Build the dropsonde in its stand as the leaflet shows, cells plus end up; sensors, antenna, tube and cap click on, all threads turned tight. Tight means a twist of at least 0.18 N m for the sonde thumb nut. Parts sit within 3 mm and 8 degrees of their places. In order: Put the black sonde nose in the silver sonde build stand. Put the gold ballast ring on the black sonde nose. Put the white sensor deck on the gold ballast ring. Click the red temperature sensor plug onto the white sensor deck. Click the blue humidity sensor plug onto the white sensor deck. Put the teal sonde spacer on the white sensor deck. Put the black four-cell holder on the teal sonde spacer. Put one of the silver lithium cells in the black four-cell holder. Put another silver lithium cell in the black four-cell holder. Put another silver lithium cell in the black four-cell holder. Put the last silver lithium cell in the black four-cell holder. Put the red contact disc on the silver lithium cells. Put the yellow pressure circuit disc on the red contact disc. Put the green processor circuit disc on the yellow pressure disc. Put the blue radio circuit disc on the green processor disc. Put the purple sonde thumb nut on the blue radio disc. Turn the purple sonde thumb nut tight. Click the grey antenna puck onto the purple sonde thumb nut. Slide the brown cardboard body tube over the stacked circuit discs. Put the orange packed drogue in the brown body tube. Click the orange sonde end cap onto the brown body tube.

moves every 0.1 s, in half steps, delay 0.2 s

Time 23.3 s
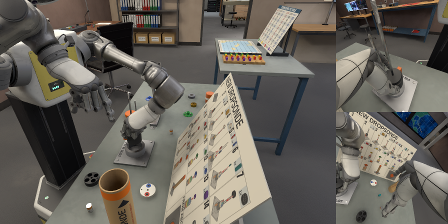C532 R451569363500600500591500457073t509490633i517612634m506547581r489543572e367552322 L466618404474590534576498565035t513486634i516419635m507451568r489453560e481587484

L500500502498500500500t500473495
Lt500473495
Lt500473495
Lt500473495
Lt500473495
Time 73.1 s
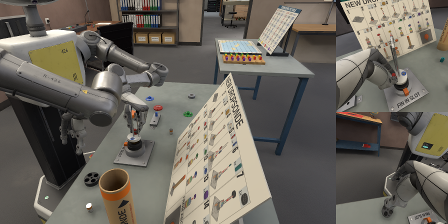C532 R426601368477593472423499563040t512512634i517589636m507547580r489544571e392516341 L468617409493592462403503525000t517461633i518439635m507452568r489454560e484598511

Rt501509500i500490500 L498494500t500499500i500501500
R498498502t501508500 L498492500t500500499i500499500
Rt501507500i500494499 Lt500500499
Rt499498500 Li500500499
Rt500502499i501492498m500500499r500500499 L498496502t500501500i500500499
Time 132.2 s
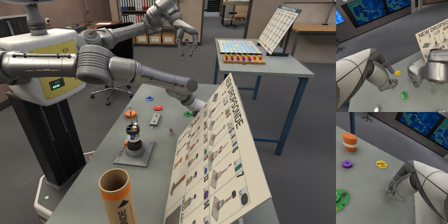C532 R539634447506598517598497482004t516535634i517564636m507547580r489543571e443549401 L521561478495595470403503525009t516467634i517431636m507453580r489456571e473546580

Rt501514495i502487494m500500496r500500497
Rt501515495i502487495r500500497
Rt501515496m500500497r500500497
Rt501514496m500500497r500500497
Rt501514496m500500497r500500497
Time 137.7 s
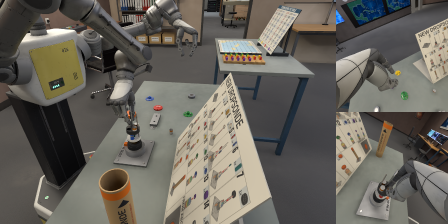C532 R464604408515598491465497406003t516536634i518562636m507549568r489547560e422496395 L521561478495595470403503525009t516467634i517431636m507453580r489456571e473546580

R496508499
R496506499t502514495i502487495
R498504500t501506498i501494498
R498502500t500499500i499500500
Ri500501500
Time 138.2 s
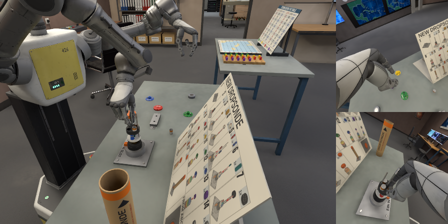C532 R464606407515598491465497406003t516536634i518562636m507549568r489547560e423497395 L521561478495595470403503525009t516467634i517431636m507453580r489456571e473546580

hold
Rt500499500i500501500
Rt500498500i500502500
Rt499496500i499504500
Rt500497500m500500501r500499501
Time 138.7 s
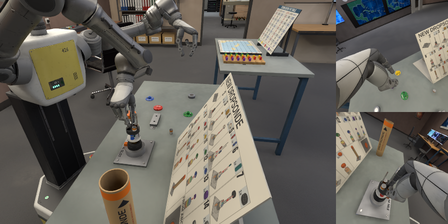C532 R464606408515598491465497406006t516534634i518564636m507549568r489547560e423498395 L521561478495595470403503525009t516467634i517431636m507453580r489456571e473546580

Rt500499500i499503500m500499505r500498505
R494484499t500501500m500499504r500497507
R492464502m500499508r500498507e485478505
R492458512500496500500t500497500i500504500m500500505r500499506
R493462522500492500500m500501504
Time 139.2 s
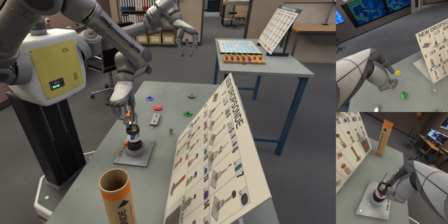C532 R463604408515598491465497406010t515531634i517569636m507547572r489544566e422497395 L521561478495595470403503525009t516467634i517431636m507453580r489456571e473546580

R496480540500486500500m500500502
R502504555500480500500m500500502r500500501
R512520567500470500500m500500502
R523526571500462500500m499500502
R543532558500458500500
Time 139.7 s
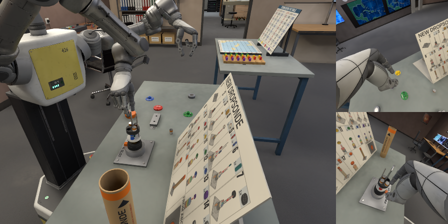C532 R463600418516598493478497403015t515528634i517573636m507547578r489544571e420492400 L521561478495595470403503525009t516467634i517431636m507453580r489456571e473546580

R565536537500454498500m500500501e528532527
R582538521502450498500m500500501e527536513
R591536513502450500500e527540500
R586534508500454500500e525542493
R575530506500458498500
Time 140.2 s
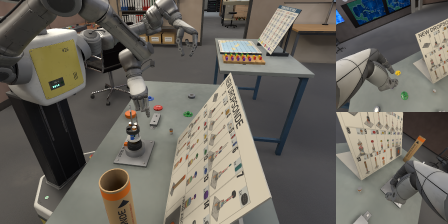C532 R480609431517599500520497402015t515528634i517573636m507547580r489544571e427499409 L521561478495595470403503525009t516467634i517431636m507453580r489456571e473546580

R556522504501468496500
R539514502501478496500
R520506500502486498500
R506502499
hold
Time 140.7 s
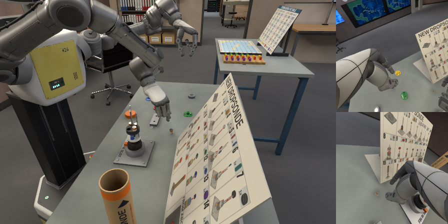C532 R497616433516599505548496413015t515528634i517573636m507547580r489544571e432508407 L521561478495595470403503525009t516467634i517431636m507453580r489456571e473546580

hold
R504514499
R511532502e520542500
R515544505500502498500e525558493
R515550505t500502500i499498499
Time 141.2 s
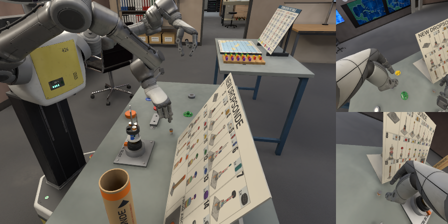C532 R498619433517598506549497413015t515528634i517573636m507547580r489544571e433510407 L521561478495595470403503525009t516467634i517431636m507453580r489456571e473546580

R511546504t500503500i500495499
R507538503t501508498i501491498m500500497r500500498
R505532503t500502500i500498500m500500501r500499500
R502528502t500503501i499498501m500500501r500500501
R502516500i499499501r500500501
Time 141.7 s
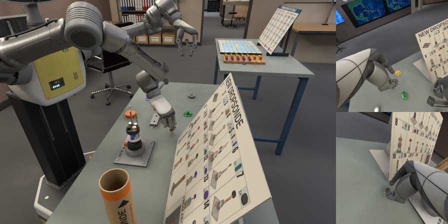C532 R502631434517598505549496413007t516534633i517567634m507547579r489544570e438522408 L521561478495595470403503525009t516467634i517431636m507453580r489456571e473546580

Rt500504500i500496500
Rt501506500i501494500
Rt501506500i501495500
Rt500503499i500497499
Rt501508497i501492497m500500498r500500498
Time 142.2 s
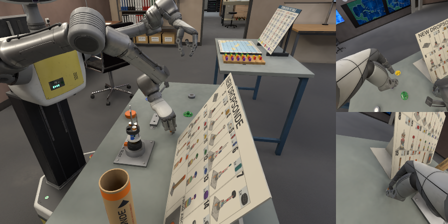C532 R503634434517598505549496413003t516536635i517565636m507547580r489543571e439525409 L521561478495595470403503525009t516467634i517431636m507453580r489456571e473546580

Rt501513495i502487495m500500496r500500497
Rt501515495i502486495r500500497
Rt501515495i502486495m500500497r500500497
Rt501515495m500500497r500500497
R496494499t502516495i503484495m500500497r500500497
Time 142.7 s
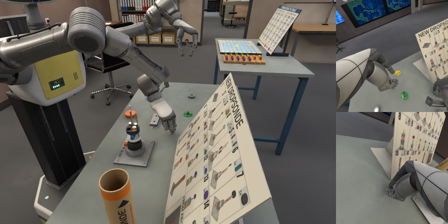C532 R503634434517598505549496413001t516537634i517563635m507547577r489543568e439525409 L521561478495595470403503525009t516467634i517431636m507453580r489456571e473546580

R496478499t502517495i503483494m500500497r500501497
R494458499t502517494m500500497r500501497
R478446501t502518494m500500497r500501497
R458446503t502518494m500500497r500501497
R428454507500498500500t502518494m500500497
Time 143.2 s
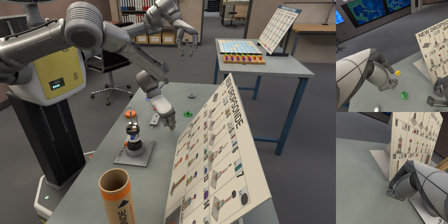C532 R502628434518598505549496413001t516537634i517563636m507548572r489544563e438522408 L521561478495595470403503525009t516467634i517431636m507453580r489456571e473546580

R404462511500496500500t502517494m500500497r500501499
R388466510t502517494m500501498r500501499
R382466505500498502500t502517494e468442505
R383462490498496502500t502517494
R389458469498496502500t502517494
